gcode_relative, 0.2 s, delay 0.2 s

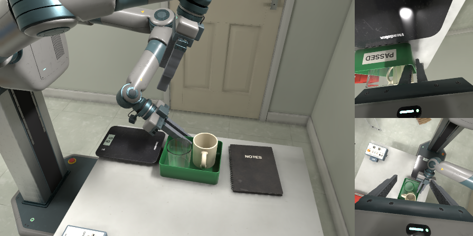R 593 -201 343, -37 -8 -93, -19 98 0, 115. L 654 -116 41, 79 -1 -62, 1 100 0, 14. Camera 754 -859 700, -15 79 -60, 98 19 0

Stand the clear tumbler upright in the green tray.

T2 G91 G1 X-29.3 Y0.6 Z37.1 A0.0 B0.0 C0.2 S34.0
